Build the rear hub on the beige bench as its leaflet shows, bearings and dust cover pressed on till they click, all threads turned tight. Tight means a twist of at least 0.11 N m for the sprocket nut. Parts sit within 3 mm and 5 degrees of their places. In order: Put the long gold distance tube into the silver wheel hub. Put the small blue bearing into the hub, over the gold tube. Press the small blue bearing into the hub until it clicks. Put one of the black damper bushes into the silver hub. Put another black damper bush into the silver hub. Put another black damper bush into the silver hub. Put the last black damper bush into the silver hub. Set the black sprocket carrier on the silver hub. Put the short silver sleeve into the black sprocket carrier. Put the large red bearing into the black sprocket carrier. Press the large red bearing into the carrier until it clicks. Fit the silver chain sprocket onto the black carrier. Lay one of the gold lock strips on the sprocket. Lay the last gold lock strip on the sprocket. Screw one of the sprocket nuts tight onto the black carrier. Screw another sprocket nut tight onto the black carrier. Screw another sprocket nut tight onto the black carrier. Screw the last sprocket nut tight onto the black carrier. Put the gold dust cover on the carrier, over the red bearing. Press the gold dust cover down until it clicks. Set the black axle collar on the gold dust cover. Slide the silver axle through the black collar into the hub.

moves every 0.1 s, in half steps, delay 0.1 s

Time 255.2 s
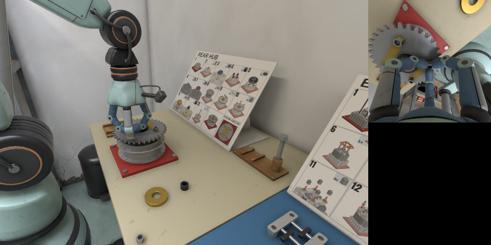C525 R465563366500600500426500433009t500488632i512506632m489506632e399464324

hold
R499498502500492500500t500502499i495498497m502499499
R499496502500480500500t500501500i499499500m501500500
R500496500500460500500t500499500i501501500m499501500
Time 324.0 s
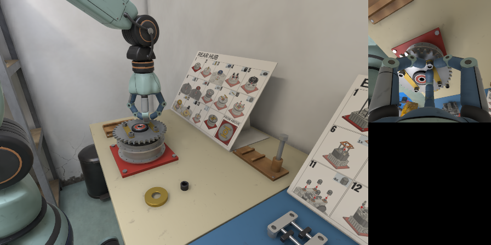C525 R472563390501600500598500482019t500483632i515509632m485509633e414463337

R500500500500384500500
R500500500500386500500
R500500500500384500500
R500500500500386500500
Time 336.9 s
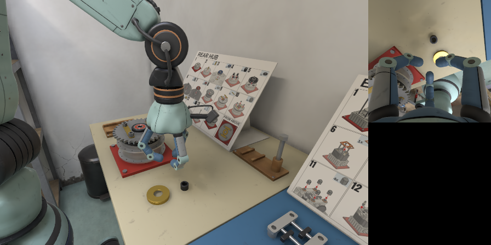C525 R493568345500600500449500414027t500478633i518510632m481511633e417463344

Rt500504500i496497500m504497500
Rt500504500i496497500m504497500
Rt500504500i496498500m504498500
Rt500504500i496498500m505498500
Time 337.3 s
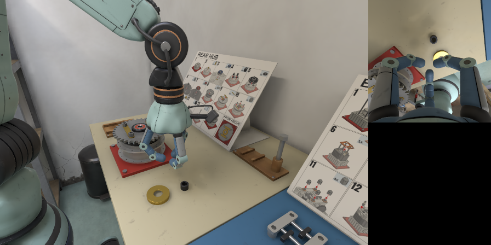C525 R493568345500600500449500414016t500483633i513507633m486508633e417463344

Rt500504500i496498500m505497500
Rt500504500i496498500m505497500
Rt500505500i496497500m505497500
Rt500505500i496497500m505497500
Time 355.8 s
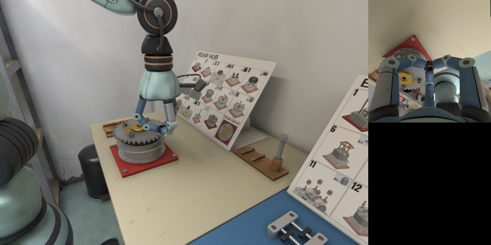C525 R483555362501600499450500414015t500484632i513507632m486507632e405462339

R430504574
R441508565
R454512550
R471516530
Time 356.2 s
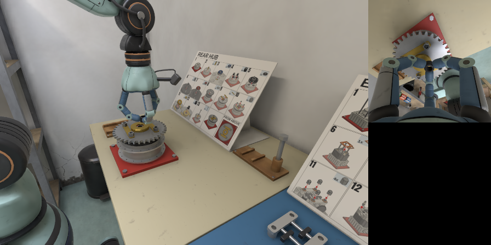C525 R471557375501600499450500414015t500484632i513507632m486507632e403462332

R486516517
R493510508
hold
R500500500
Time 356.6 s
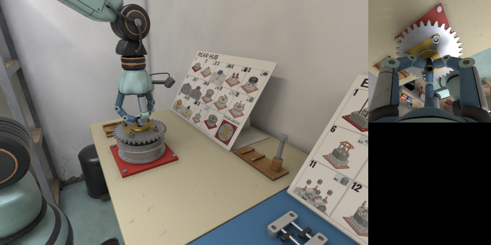C525 R469559377500600500450500414015t500484632i513507632m486507632e403462332

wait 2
R500502500
R502506501
R502508501
R500510500
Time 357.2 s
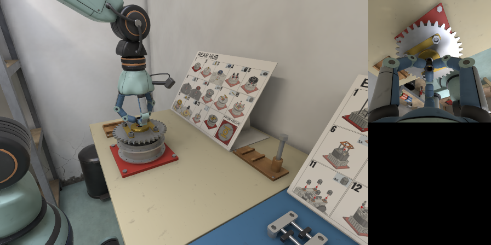C525 R469559377500600500450500414015t500484632i513507632m486507632e404462332

R500510500
R500508500
R500506500
R500506500
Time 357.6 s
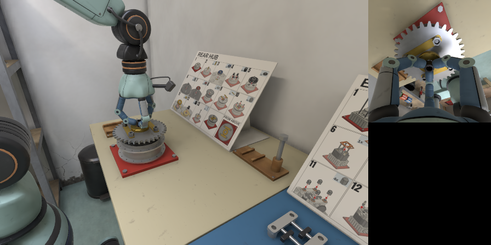C525 R469561377500600500450500414015t500484632i513507632m486507632e405462332

R500508500
R500506500
R500506500
R500500500
hold
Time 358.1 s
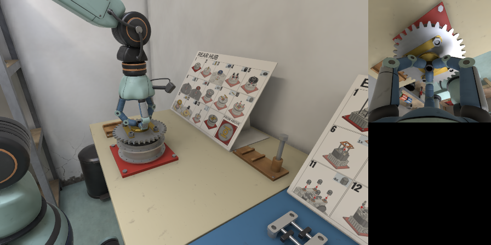C525 R469562377500600500450500414015t500484632i513507631m486507632e405462333

Ri495497497m506495496
hold
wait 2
Rt500502499i497498499m503497498
Rt500501500i499500500m501500500
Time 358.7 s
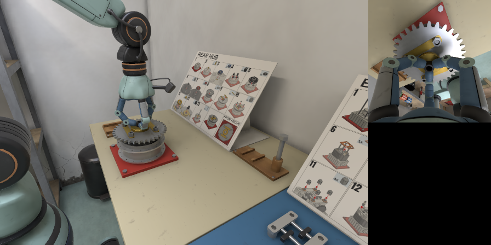C525 R469562377500600500450500414015t500484632i513507632m486507632e405462333

Rt500498500i502501500m498501500
Rt500496500i503502500m497502500
Ri503502500m497502500
Rt500497500
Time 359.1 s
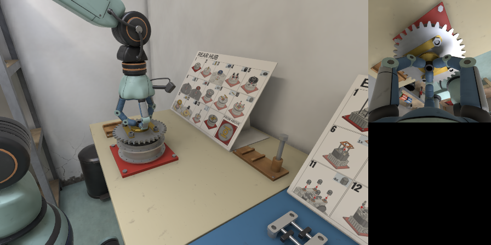C525 R469562377500600500450500414020t500481632i515508632m484508632e405462333

Ri502501500m498501500
Rm498501500
hold
Rm499500500
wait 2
R500486500t500497501i503502501m498502501
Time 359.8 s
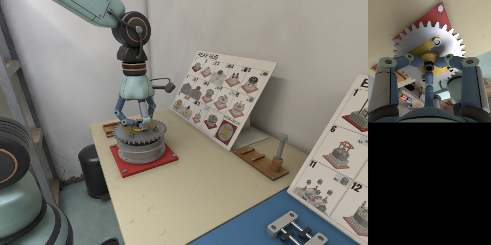C525 R469562377500600500450500414025t500479632i517509632m482509632e405462333

R506472500500498500500t500496501
R528464495500488500500t500498501
R557462489500478500500i501501500
R583470484500466500500t500501500
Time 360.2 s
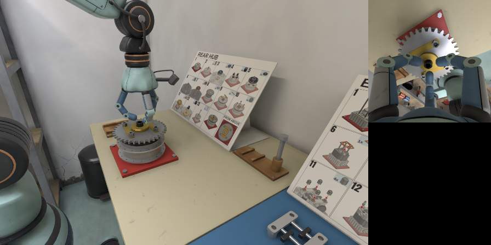C525 R475555376500600501457501410030t500476633i520511632m480511633e405462335

R598480482500456500500
R605490480500448500500
R609494481498444499500
R606496481498444499500
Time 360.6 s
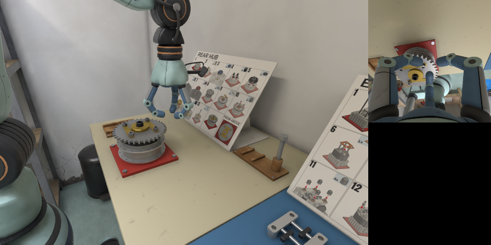C525 R497552372499600500493500400030t500477633i520511632m480511633e420464344

R608498480500440497500
R608498480501438498500
R605498480501440498500
R605498480500442497500
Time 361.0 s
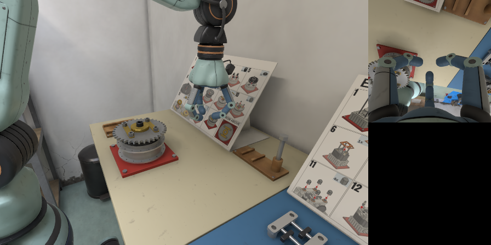C525 R520551368499600501537501407030t500477633i520511632m480511633e439469348

R605498480500442497500
R608498480500442497500
R605498480498446499500
R604498481498452499500
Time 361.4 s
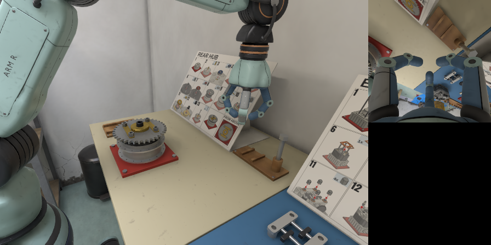C525 R543550363499600500572500431030t500477633i520511632m480511633e459480349

R597498483501458498500
R581500486501470498500
R563500488501484498500
R543500493
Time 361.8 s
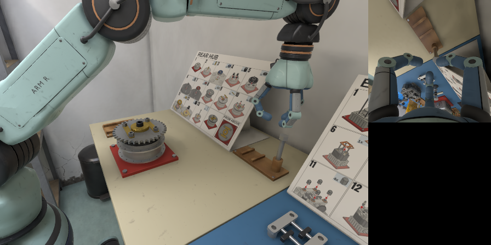C525 R561549360499600500586501449030t500477633i520511632m480511633e476496348

R527500497498498499500
R511498499
hold
R500500500
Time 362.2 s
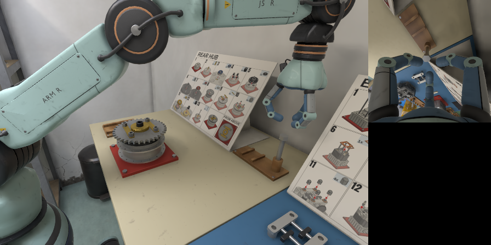C525 R565549359500600500587500450030t500477633i520511632m480511633e480501348

hold
hold
hold
R494502495
R489508491
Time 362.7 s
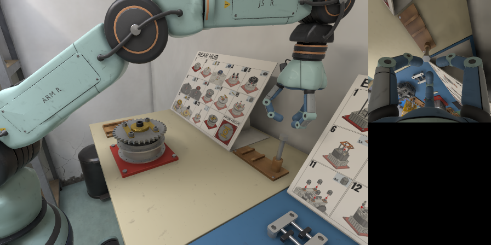C525 R565549359500600500587500450030t500477633i520511632m480511633e479500348

R489524491500498500500
R493538496
R496542499500498500500
R498536499
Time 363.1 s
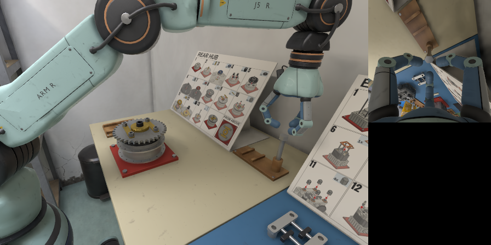C525 R563555357500600500587500451030t500477633i520511632m480511633e477497348

R500524500
R500516500
R500508500
hold
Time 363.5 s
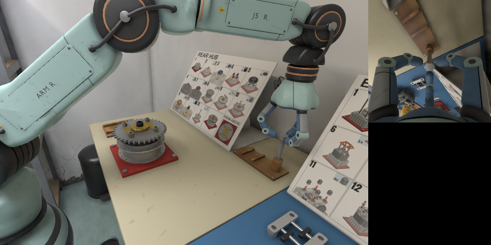C525 R563560357500600500587500451030t500477633i520511632m480511633e477497348

hold
Rt500505500i496498500m504498500
hold
Rt500505500i496498500m504498500
Rt500504500i496498500m504497500
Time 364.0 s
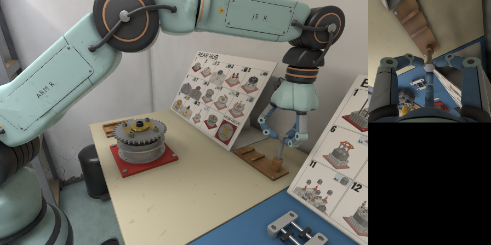C525 R563560357500600500587500451023t500481633i517510632m483510633e477497348

Rt500503500i496498500m504497500
Rt500504500i496498500m504497500
Rt500500499i499500500m501500500
Rt500502498i496498497m505498497
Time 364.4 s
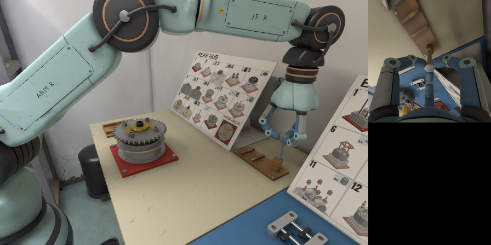C525 R563560357500600500587500451016t500484633i514508633m486508633e477497348

Rt500505496i492495494m509495494
Rt500508495i490494492m511494492
hold
Rm509495493
Rt500506496i491495494
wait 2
R500484500
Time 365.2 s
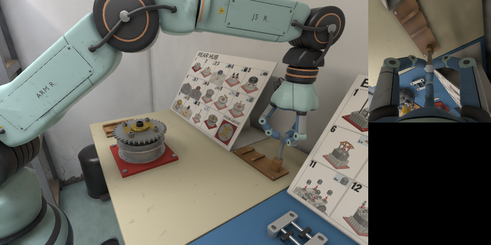C525 R563560357500600500587500451014t500485632i513507631m488507632e477497348

R500468500
R500446500
R496430502
R473432506
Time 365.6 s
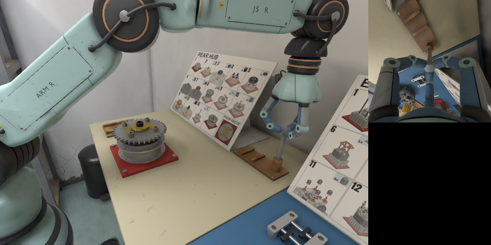C525 R563554357500600500587500451014t500485632i513507631m488507632e477497348

R444446512
R419458517
R404468520
R397476521
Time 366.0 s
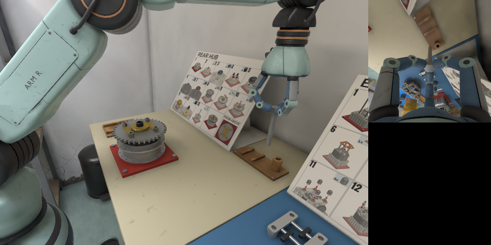C525 R549541360501600500587499451014t500485632i513507631m488507632e461482348

R394480522
R394482522
R395484523
R397484521502502501500
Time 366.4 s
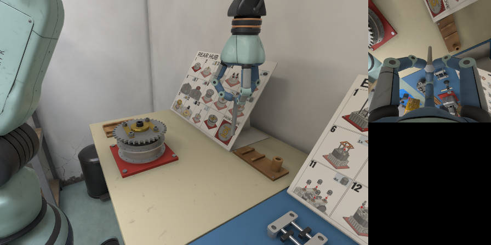C525 R526537365501600500587499451014t500485632i513507631m488507632e439469348

R397482522
R395482523
R395484523
R397484522
